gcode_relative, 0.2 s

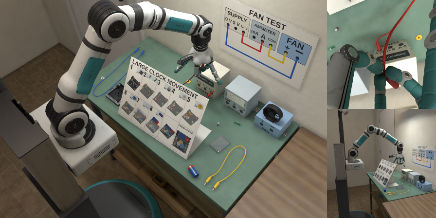R 643 -89 1023, 4 2 -100, 92 38 4, 7, tips 0 -9 131, 101 -33 139, 10 9 132, -9 9 132, -99 -32 141. Base. Camera -138 -749 2051, 40 48 -78, 71 -70 -6

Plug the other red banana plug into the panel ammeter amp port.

G91 G1 X-1.4 Y-40.1 Z-21.3 A-0.2 B-0.1 C-4.3 S0.0
